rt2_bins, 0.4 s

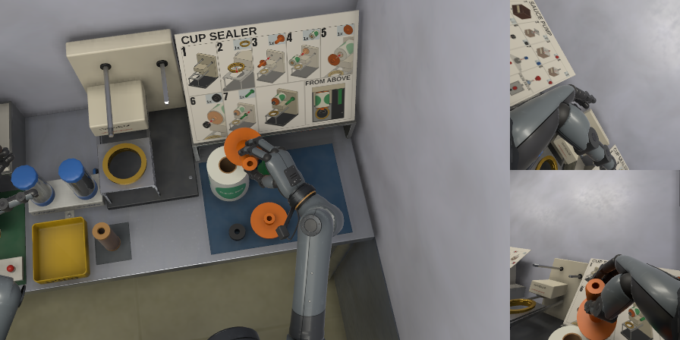R 456 -431 1033, 71 45 -54, 67 -18 72, 29, tips 16 25 123, 25 68 124, 6 72 124, -14 43 57. L 562 8 1204, 28 -95 16, -96 -27 9, 96, tips 17 13 122, 29 -106 123, 6 -107 125, -18 -107 121. Base. Camera 15 -227 2228, 32 -16 -93, -44 -90 1

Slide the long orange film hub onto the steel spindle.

0 152 204 131 76 94 170 218 128 128 128 128 128 128 128 128 128 128 128 128 128 128 128 128 128 128 0 128 128 128 128 128 128 128 128 128 128 128 128 128 128 128
